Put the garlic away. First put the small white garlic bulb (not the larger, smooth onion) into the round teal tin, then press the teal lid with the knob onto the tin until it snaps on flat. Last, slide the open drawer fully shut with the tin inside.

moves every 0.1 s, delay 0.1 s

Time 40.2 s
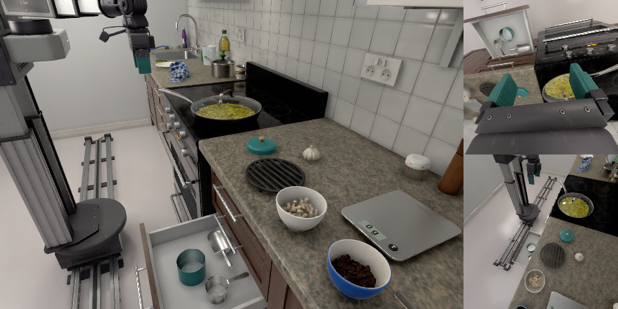C530 R425549482500600500459500591094e403500493

hold
B500496500
B500487500
B500474500
B499461500
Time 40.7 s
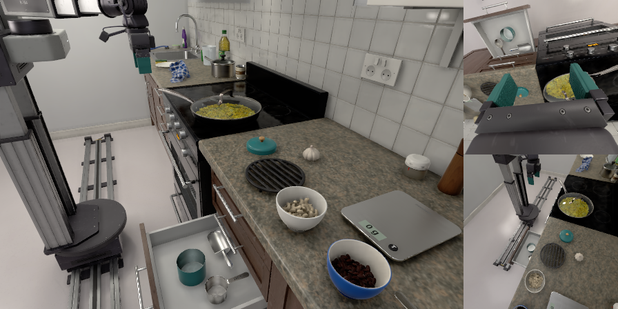C530 R427548479500600500459500591094e404500491

B499451500
B500443501
B499439501
B499438500
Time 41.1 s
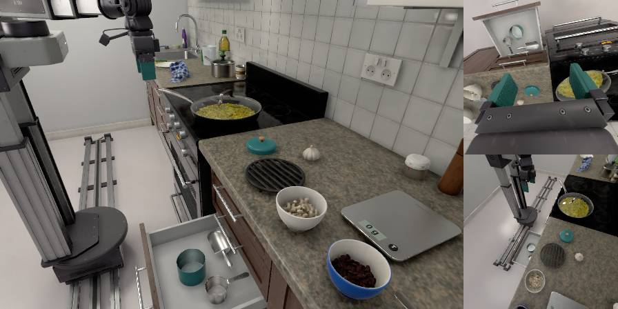C530 R436548458500600500459500591094e412500472

B499440500
B499444500
B500452501
B499461501
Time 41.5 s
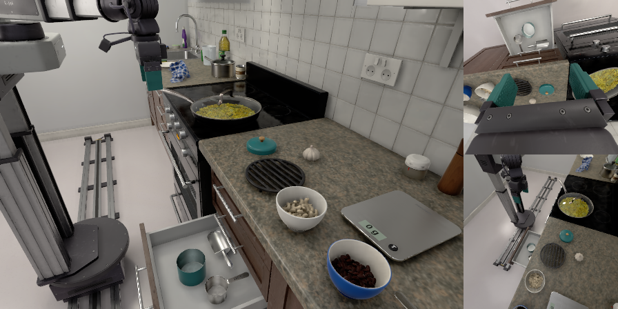C530 R447549434500600500459500591094e423500448

B499473500
B500486500
hold
hold
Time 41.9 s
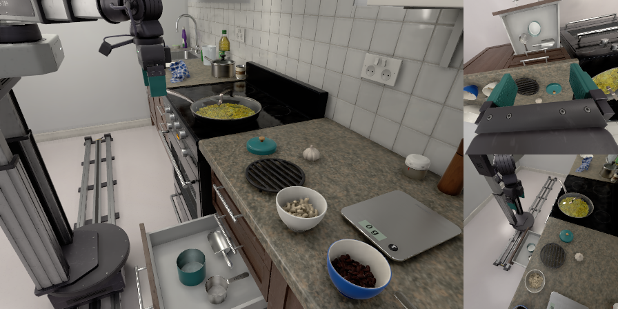C530 R451549424500600500459500591094e428500436

hold
hold
hold
hold
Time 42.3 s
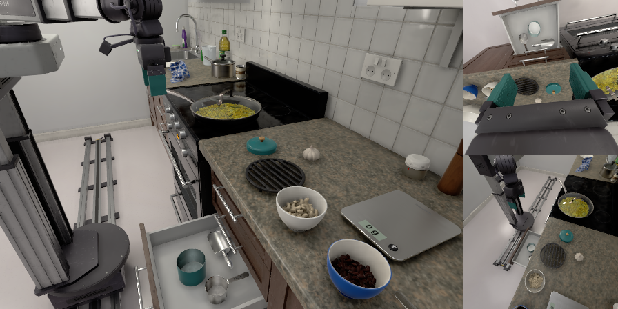C530 R450549425500600500459500591094e428500437

hold
R507500499499496499500
R515500498497491497500
R527500496494484495500
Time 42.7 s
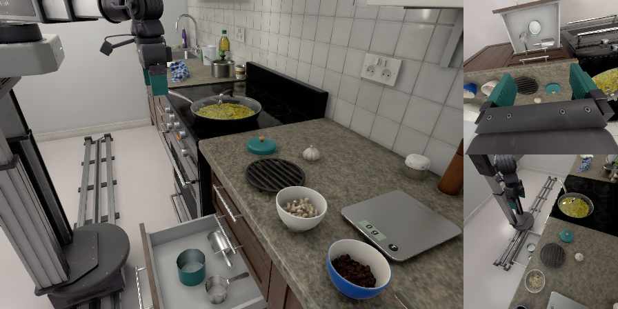C530 R452549425501600499456501590094e429500436

R537499496491479494500
R545498496489474493500
R549497497488472493500
R551495498487471493500
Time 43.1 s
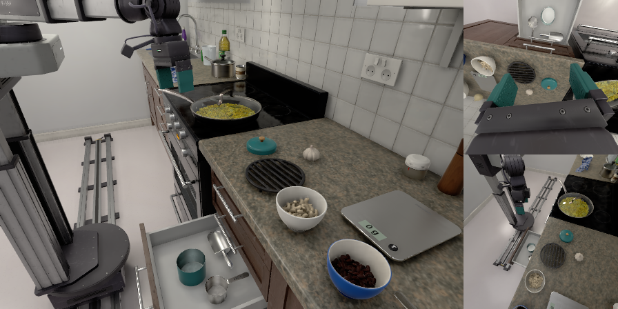C530 R467548423511599489431516571094e437500438

R551494500487471494500
R551493502486471494500
R551492504485471494500
R551492506484472494500
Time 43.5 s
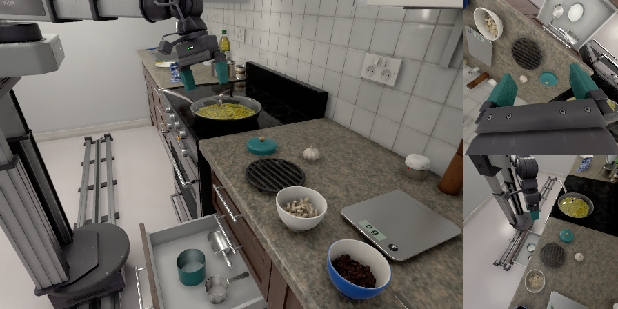C530 R487546424525594479412532535094e450500442

R552491508484472495500
R551489510483472496500
R551488511482473496500
R550487513482473496500
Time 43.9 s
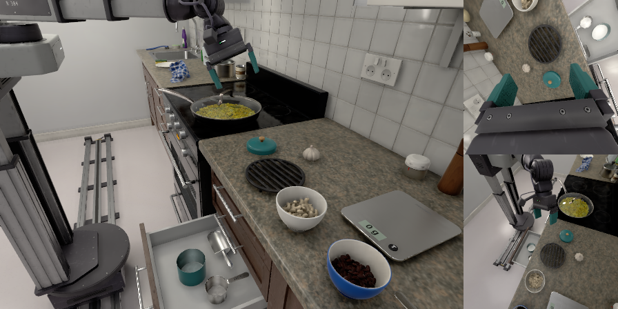C530 R508542427541587471409540491094e462500448

R549487515481474496500
R550485518480474496500
R549485520480474496500
R549484522479474496500
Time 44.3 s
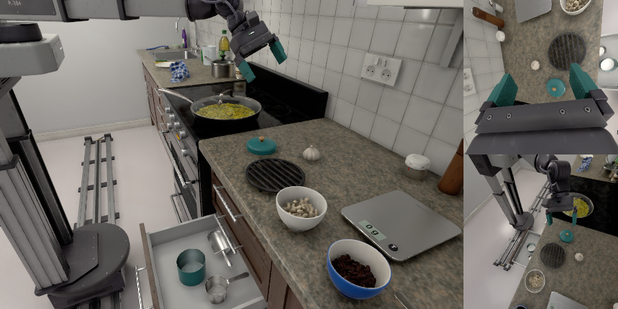C530 R527537433556576467421536450094e474500454

R547484524478475496500
R547483526478476496500
R545483527478478496500
R539484526480481496500
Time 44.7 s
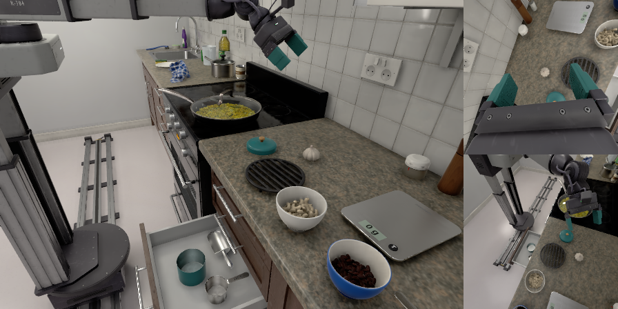C530 R546531443570564468445519419094e486500462

R532487523483484497500
R522490517488488497500
R514493511492492498500
R507496505
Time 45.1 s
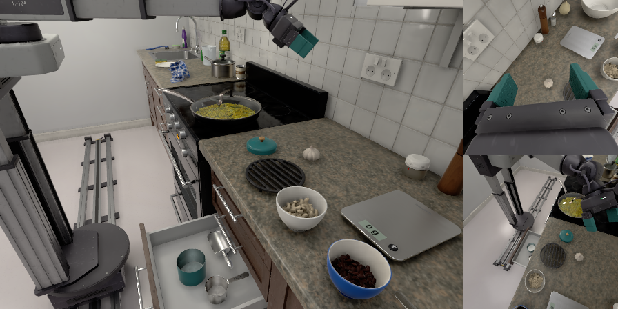C530 R557526451578555470463502407094e494500469

R503498502498499499500
hold
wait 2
R500501500
R500504500
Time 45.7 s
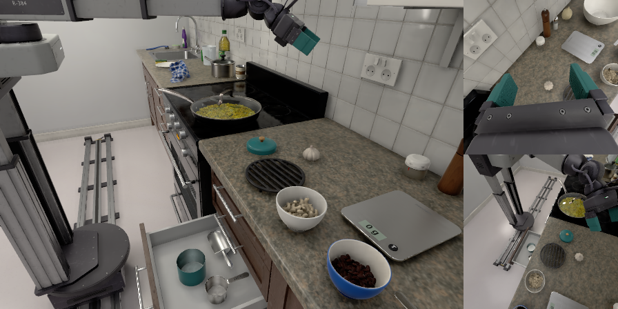C530 R559525452579553470465500406094e495500470

R500508500e500508499
R500513500e500512499
R500517500e500517499
R500521500e500520499
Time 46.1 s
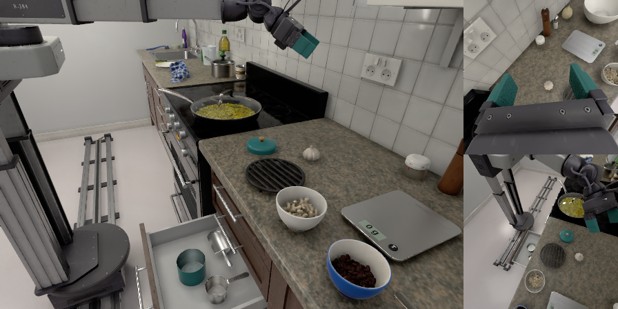C530 R559528452580553470465500406094e495503470

R501524500e501523499
R501528500e502524499
R500532500e502524499
R500530500e501524499
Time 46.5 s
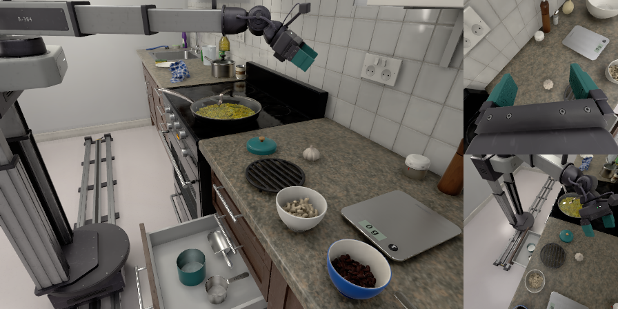C530 R559538452579553470465500406094e495512470

R500528500e500524499
R500528500e500524499
R500528500e500524499
R500527500e500524499
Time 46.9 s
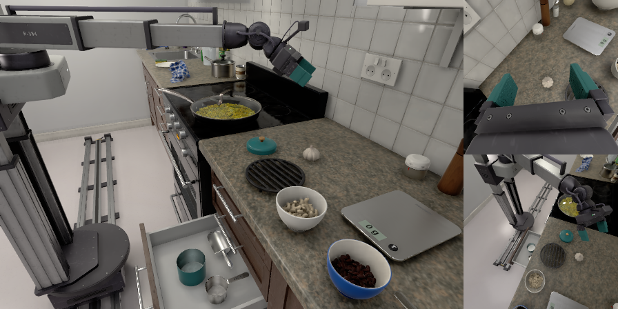C530 R559548452579554471465500406094e496522470

R500527500e500524500
R500527500e500524500
R500528500e500524499
R500528500e500524499
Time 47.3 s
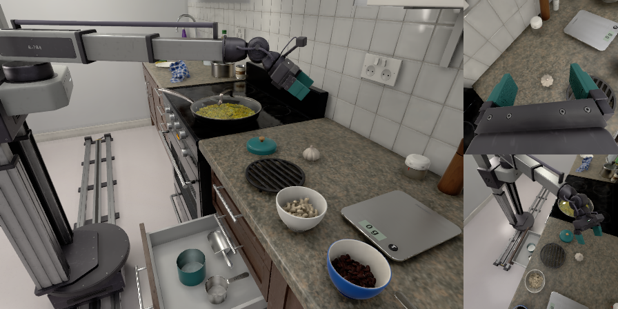C530 R559558452579554471465500406094e496531470

R500528500e500524499
R500528500e500524500
R500528500e500524500
R500528500e500524500
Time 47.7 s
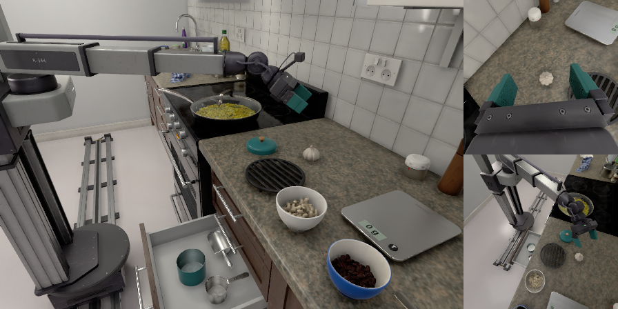C530 R559568452579554471465500406094e496542470

R500527500e500524500
R500529500e500524499
R499528500e500524500
R500528500e500524499
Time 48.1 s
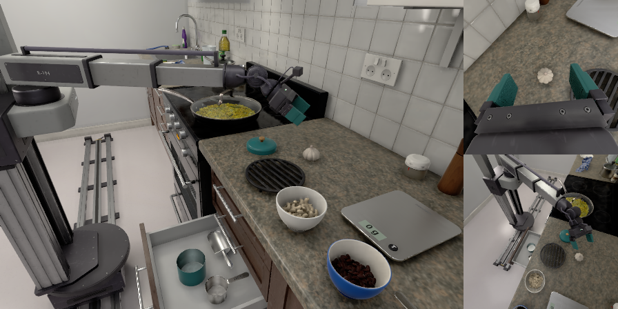C530 R559578452579554471465500406094e496552470

R500528500e500524500
R500527500e500524500
R500527500e500524500
R500528500e500524500
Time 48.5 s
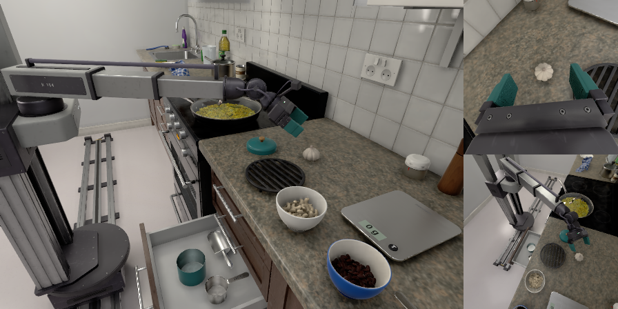C530 R559588452579554471465500406094e496562470

R500528500e500524499
R500527500e500524500
R500524500e499524500
R500519501e498522500
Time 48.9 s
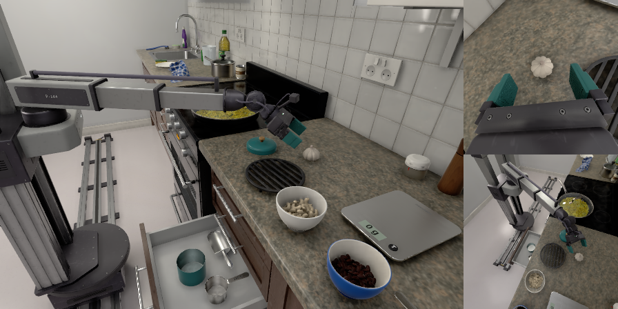C530 R559598452579554471465500406094e496571469

R500514501e499516500
R500508500e499509500
hold
hold
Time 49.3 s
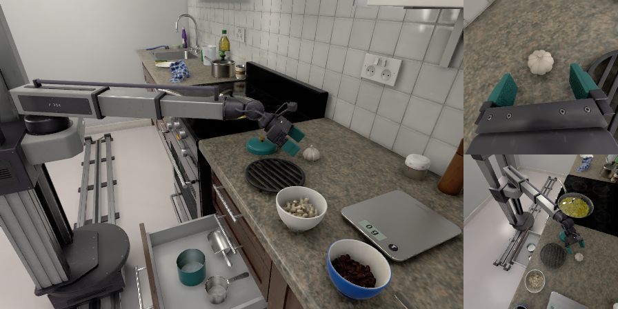C530 R559604452580553470465500406094e495578470

hold
R505503498501499502500
R511506497502499504494
R517510494502500507500
R520512493503500508487
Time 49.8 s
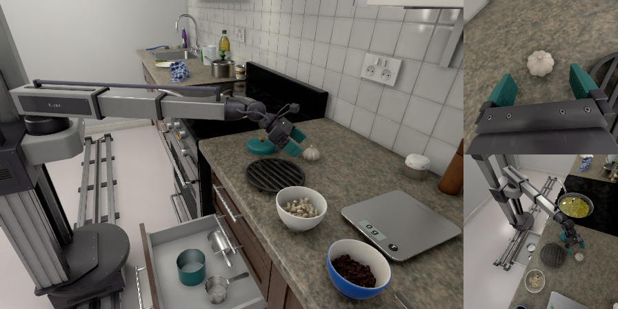C530 R561605452579555472466500406094e498578469

R521511492503500508500
R519509493503500507489
R514507495502500505500
R509504497501500503500
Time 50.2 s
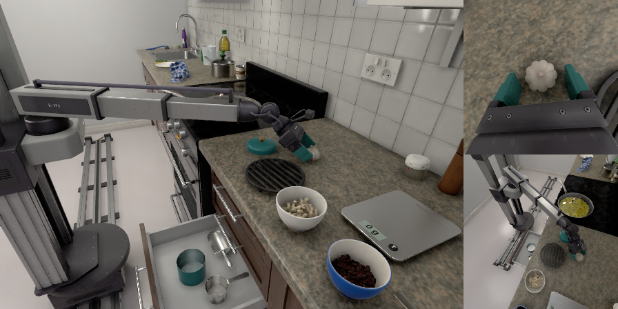C530 R569609449572564474466500406078e509578465

R504502498
hold
hold
R500500500500500500460
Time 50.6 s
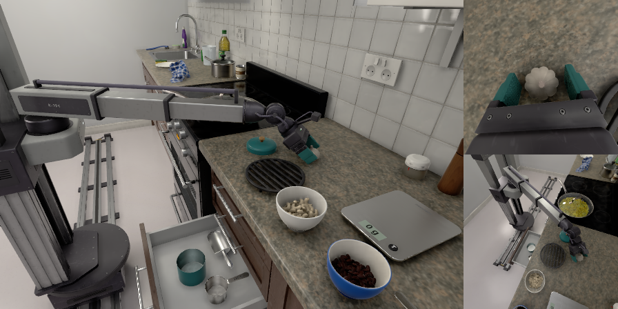C530 R571611448571566474466500406078e512578464

R500500500500500500460
R500500500500500500460
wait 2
R500500500500500500460
R500500500500500500460
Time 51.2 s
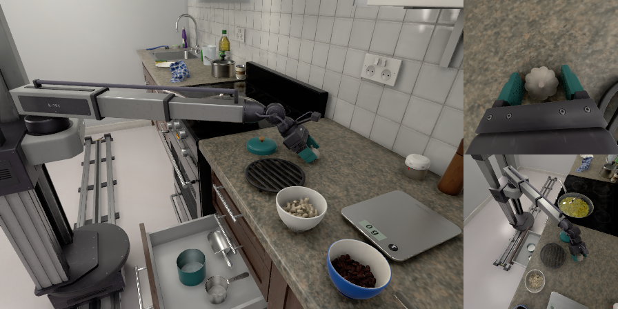C530 R571611448571566474466500406063e512578464

R500500500500500500460
R500500500500500500490
R500500501500500500490
R500498501500500499490
R499495501499500496500
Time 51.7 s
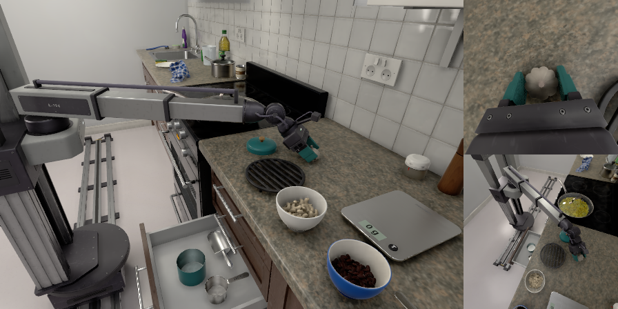C530 R571611448571566474466500406054e512578464

R496489501497500492500
R492482502495500488500
R481478500494501486500
R467476495494503485500
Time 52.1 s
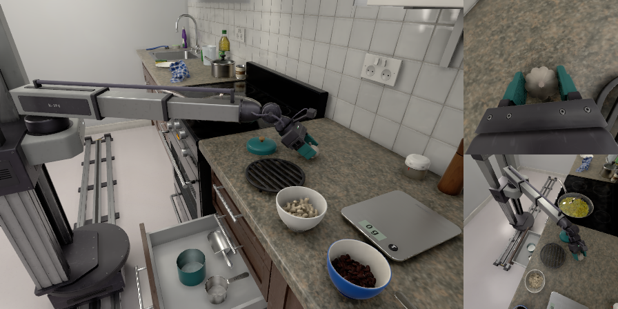C530 R570607449576558472466500406054e507578466

R454480490495504487500
R447488489497505493500
R443495489499507497500
R442499489500508499500
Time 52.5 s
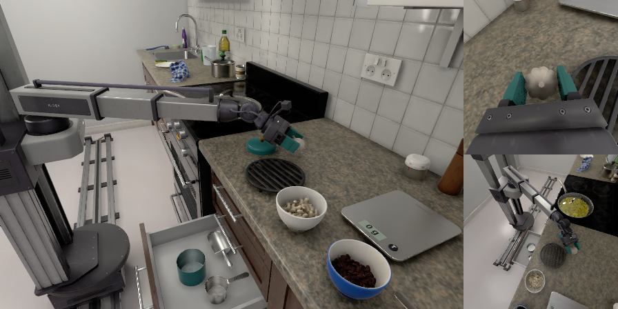C530 R553600446583543465461500408054e488578466

R442500488500508500500
R442501488500508501500
R442500488500509500500
R442500488500509500500
